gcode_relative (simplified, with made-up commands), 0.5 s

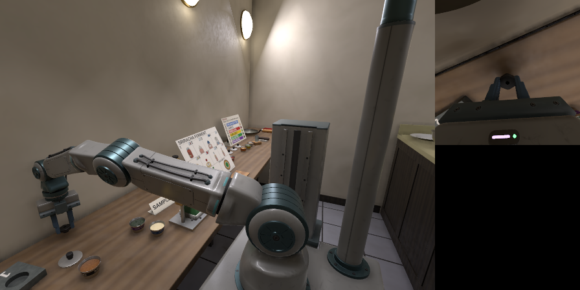R 186 -703 42, 0 0 -100, -97 22 0, 30. Base. Camera 435 87 516, -82 -50 -27, -51 86 -1

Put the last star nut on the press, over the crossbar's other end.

G91 G1 X-45.0 Y55.2 Z42.3 A0.1 B0.0 C16.5 S17.1
